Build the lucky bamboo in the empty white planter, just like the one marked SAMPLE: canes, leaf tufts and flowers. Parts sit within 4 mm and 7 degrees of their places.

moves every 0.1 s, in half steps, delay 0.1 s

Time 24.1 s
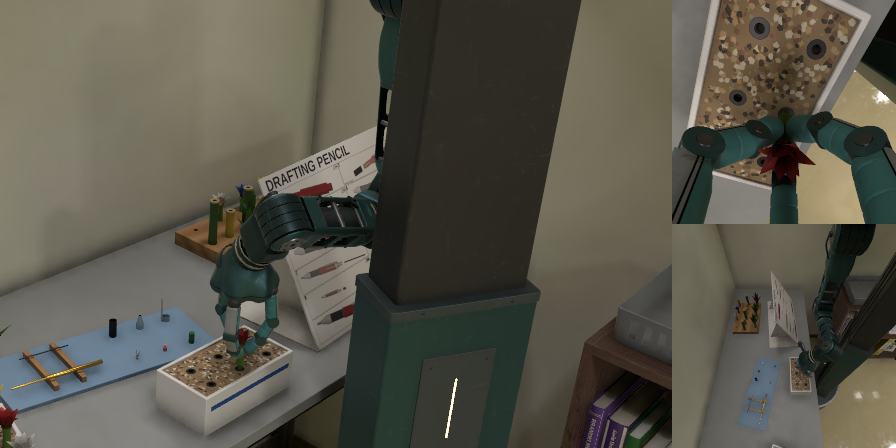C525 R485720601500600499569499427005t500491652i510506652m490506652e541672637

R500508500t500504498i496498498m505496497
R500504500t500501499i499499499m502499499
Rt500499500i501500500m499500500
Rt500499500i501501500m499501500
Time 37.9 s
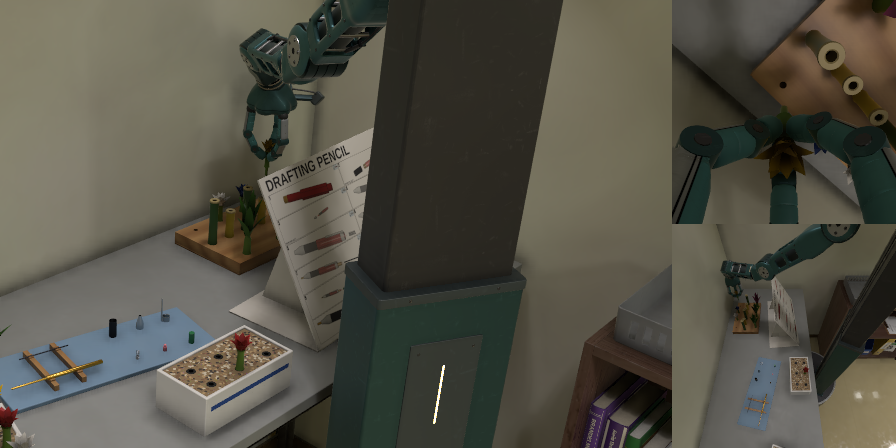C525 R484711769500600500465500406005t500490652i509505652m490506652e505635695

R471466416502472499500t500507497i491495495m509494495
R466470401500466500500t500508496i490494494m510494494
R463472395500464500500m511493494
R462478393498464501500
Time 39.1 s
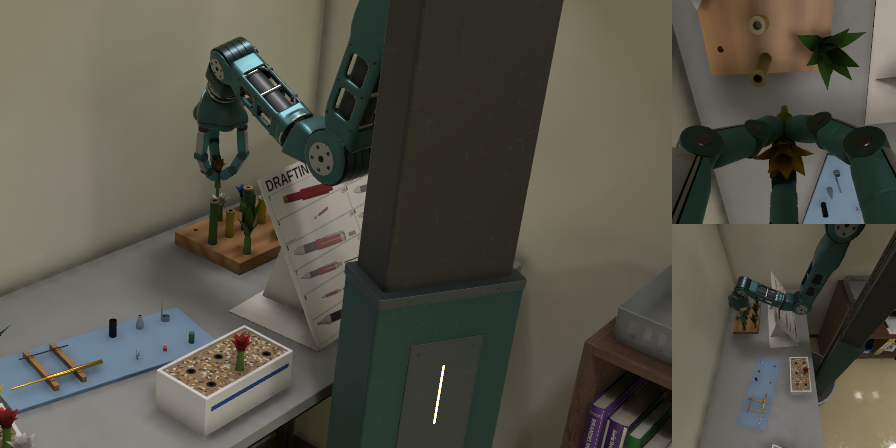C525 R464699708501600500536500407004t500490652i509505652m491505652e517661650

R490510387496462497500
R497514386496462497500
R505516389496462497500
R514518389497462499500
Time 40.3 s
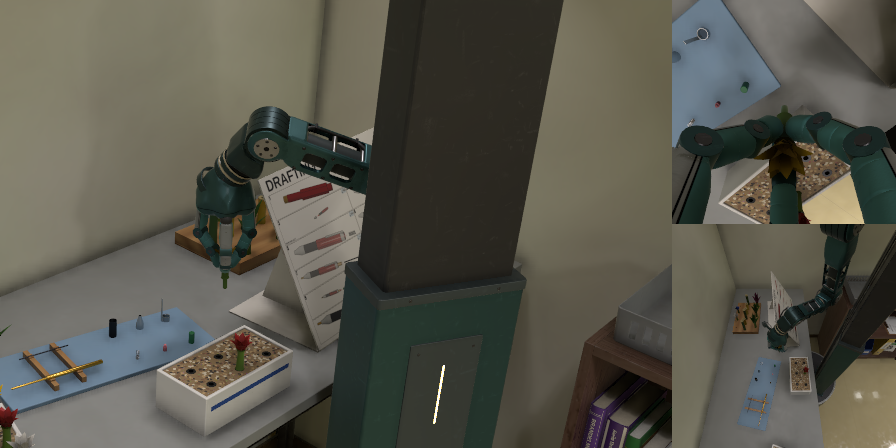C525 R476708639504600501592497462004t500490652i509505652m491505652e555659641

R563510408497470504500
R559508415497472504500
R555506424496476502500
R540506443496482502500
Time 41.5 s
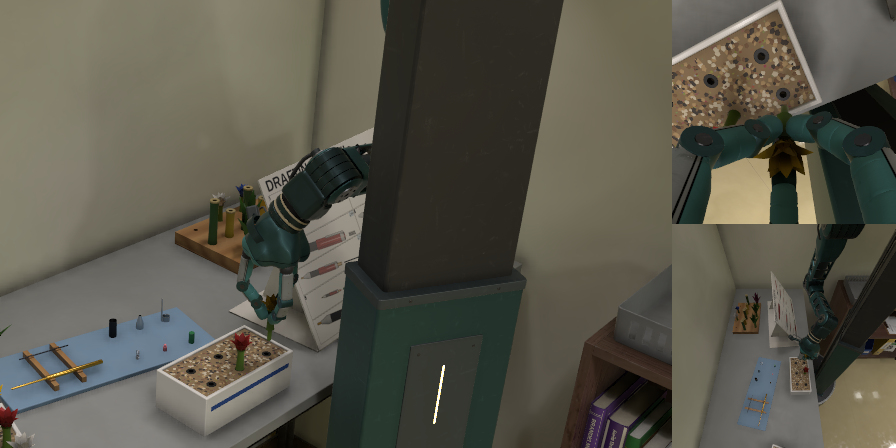C525 R495711611500600500600500494005t500490652i510505652m491505652e550656665

R497520499
R498524501
R498524501
R498520501
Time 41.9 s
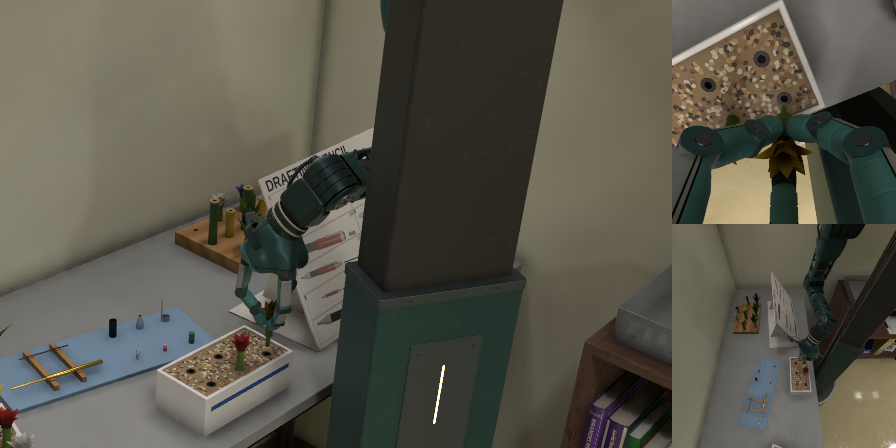C525 R495714611500600500600500494005t500490652i510505652m491505652e550656665

R500514500
R500510500
R500510500
hold
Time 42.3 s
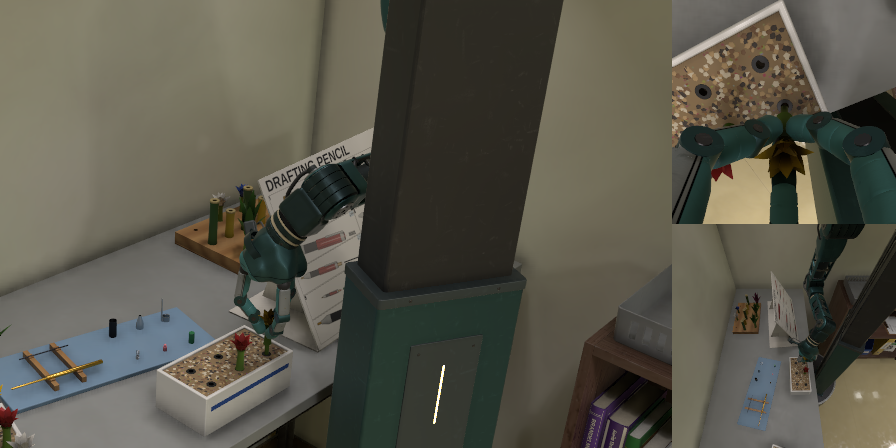C525 R494718611500600500600500494005t500490652i510505652m491505652e550656664

R500502500
hold
hold
R500506500
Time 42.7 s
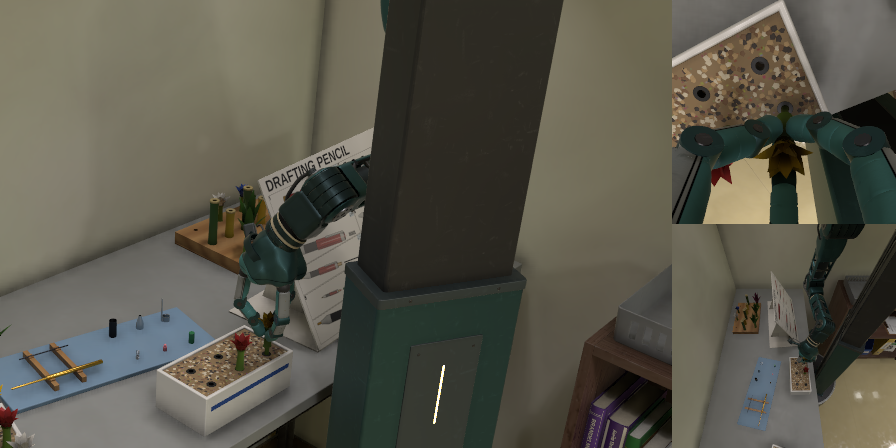C525 R494719611500600500600500494005t500490652i510505652m491505652e550656664

R500510500
R500514500
R500514500
R499512498
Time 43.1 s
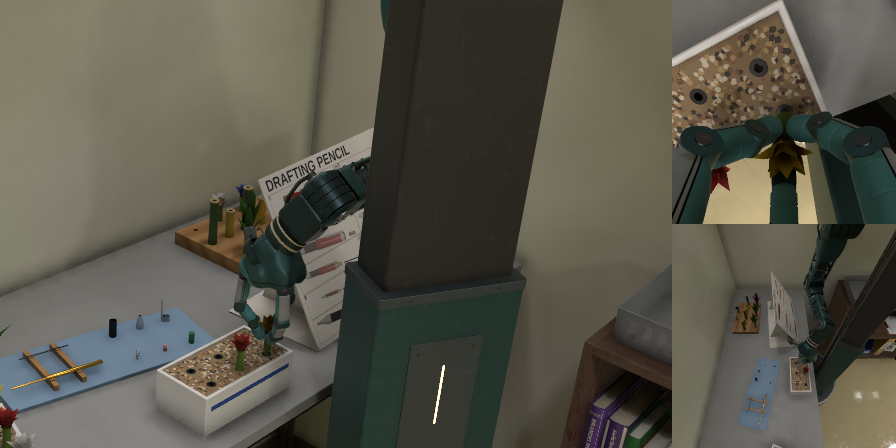C525 R494720611500600500600500494005t500490652i510505652m491505652e550656664

R500508500t500504498i495497497m506496497
R500504500t500501499i498499499m502499499
Rt500499500i501500500m499500500
Rt500499500i501501500m499501500
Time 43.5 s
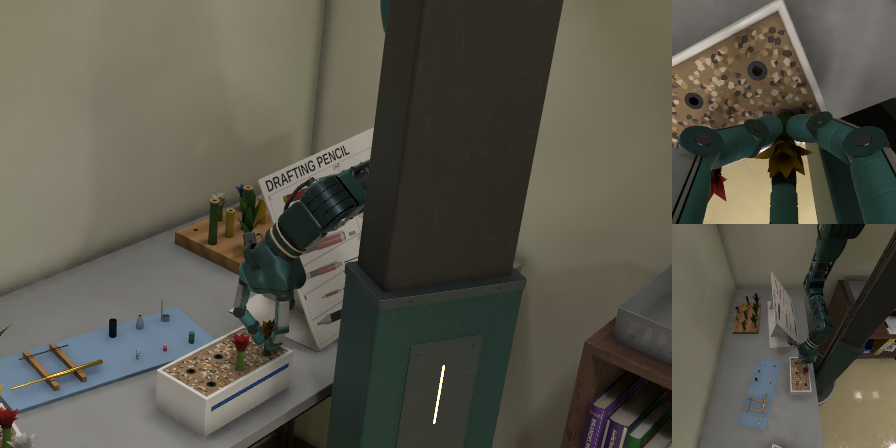C525 R494722611500600500600500494005t500489652i510506652m490506653e550656664

Rt500498500i502501500m498501500
Rt500498500i502501500
Rt500494500i505503500m495503500
Rt500489500i509505500m491505500
hold
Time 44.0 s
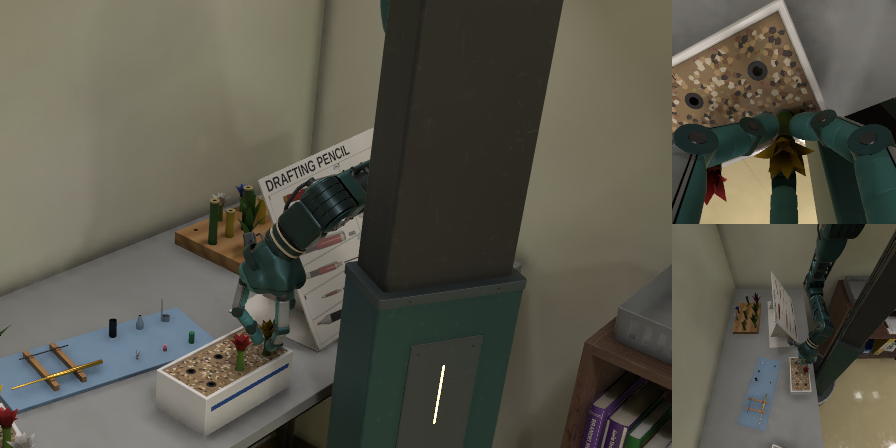C525 R494722611500600500600500494012t500486653i513507652m487507653e550656664

hold
hold
Rt500499500
hold
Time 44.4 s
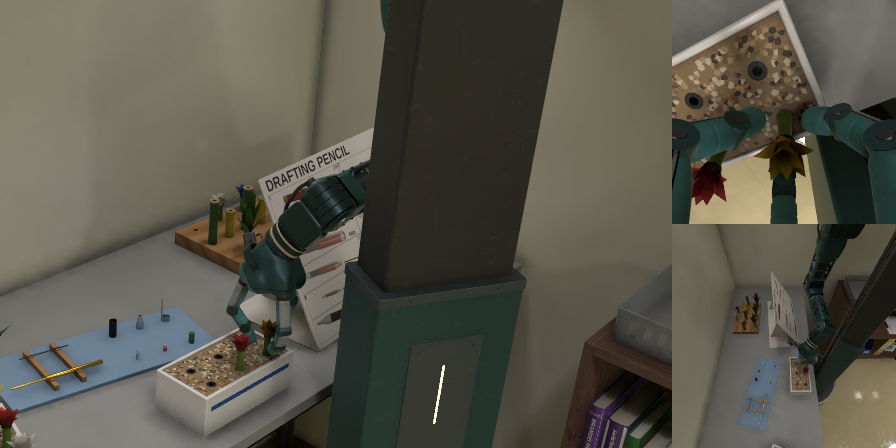C525 R494722611500600500600500494031t500476652i520512652m480512653e550656664

hold
R500496500t500495500i505503500m495503500
R500490500
R500484500
R500478500
R500468500
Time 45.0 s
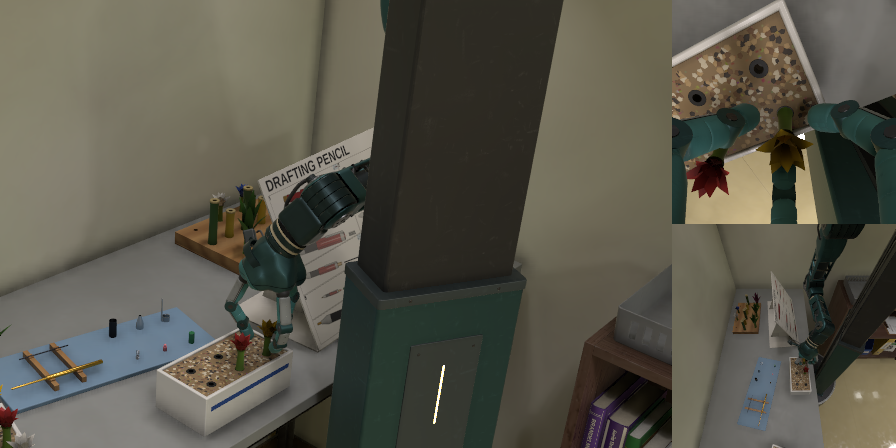C525 R494720611500600500600500494041t500471653i525514652m475514653e550656664

R498462501t500503500i498499500m503498500
R494466505502506499500t500502500m503498499
R487474514502514499500t500505498i493496498m507496497
R476476524502522499500t500503500i497498500m502499500
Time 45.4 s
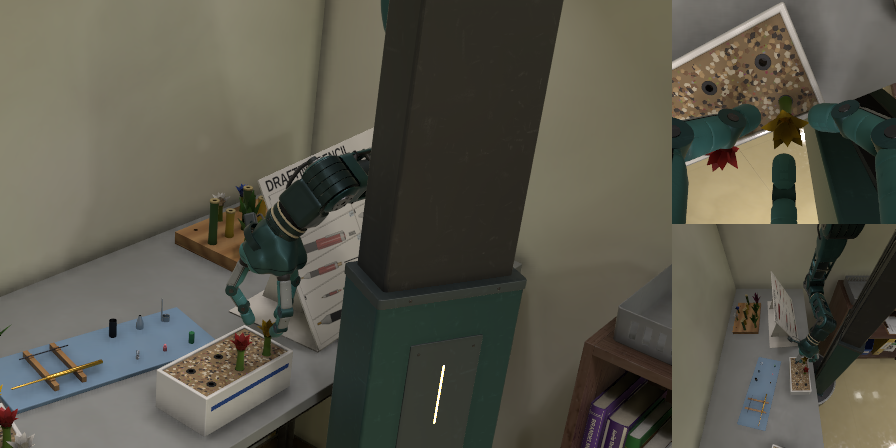C525 R494714612500600500600500492038t500473652i524514652m477514653e550656664

R467474536501528497500t500503499i497498499m503498499
R458474545501534497500t500499501i500500501m499500501
R451476553502536499500t500501500i498499500m502499500
R447478557502538499500t500504499i494497498m505497498
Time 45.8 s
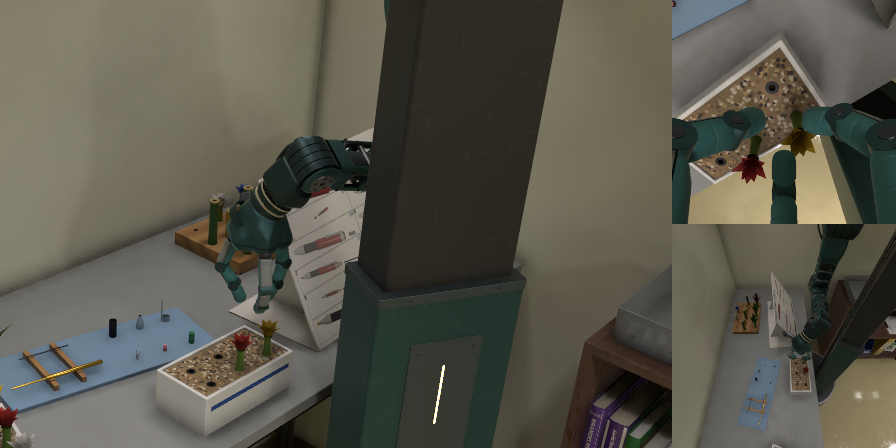C525 R489709618502600500597498476030t500476652i520512652m480512652e553658657

R445480563502538499500t500500501i501500500m499500500
R443482568502538499500t500499501m498501501
R443484573502538499500
R443486577502538499500i502501501
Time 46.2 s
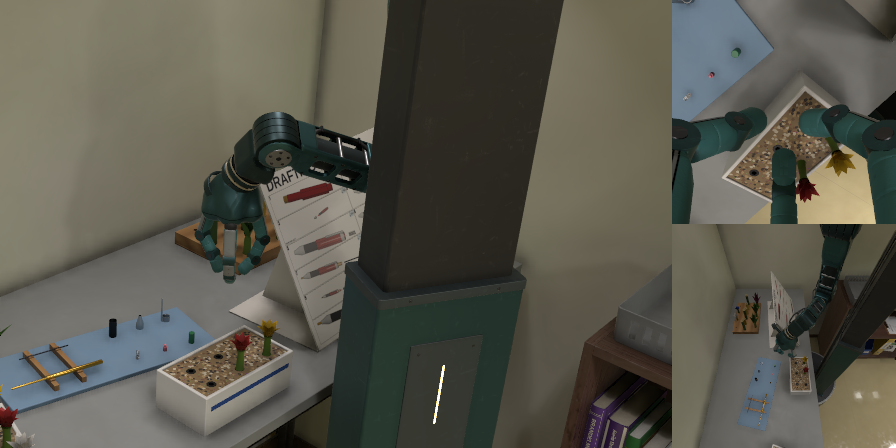C525 R478704630503600499587497451027t500477652i518511651m482511651e550660644

R444490583502538499500
R447492589502538499500
R451494591503538501500
R455496596503536501500
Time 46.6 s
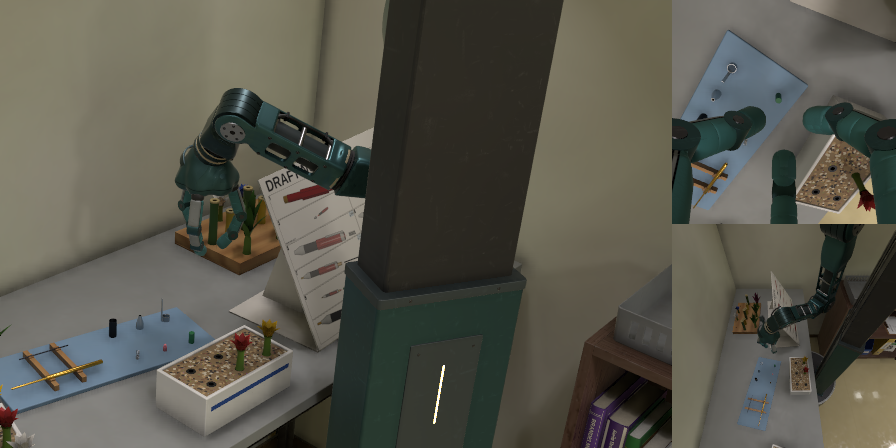C525 R465701649504600498567496426031t500476653i521512652m480512652e538663638

R462500599502536499500
R471502603502538499500
R478504604503538501500
R487506604503538501500
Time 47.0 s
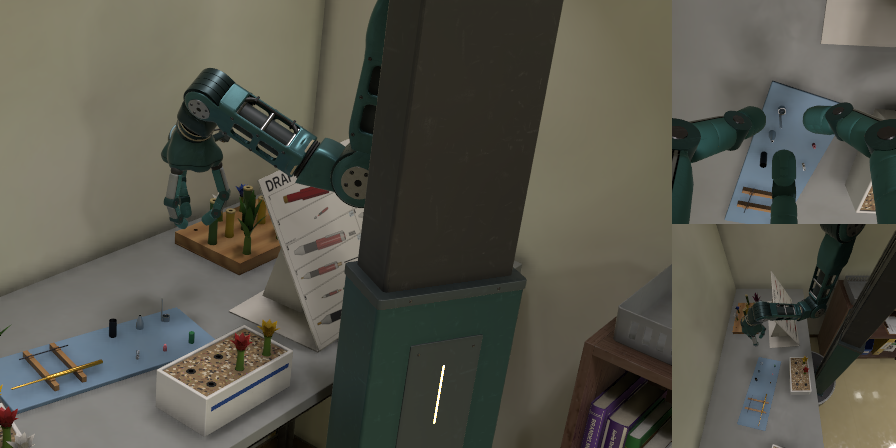C525 R457701670504600497545496411031t500476653i521512652m480512652e524663639

R496508604503538501500
R504508602503538501500
R512508600503538501500
R521510600503538501500
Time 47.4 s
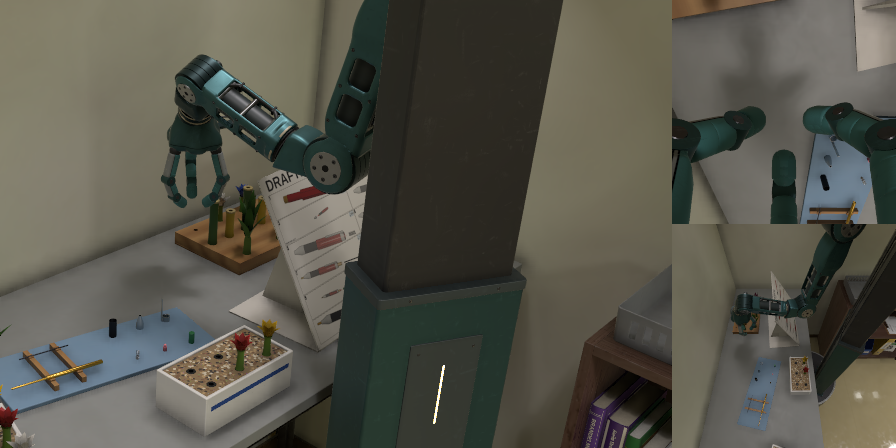C525 R456703692503600497519497402031t500476653i521512652m480512652e515661646

R526512597503538501500
R533512593503536501500
R539512590504536500500
R546512587504538500500
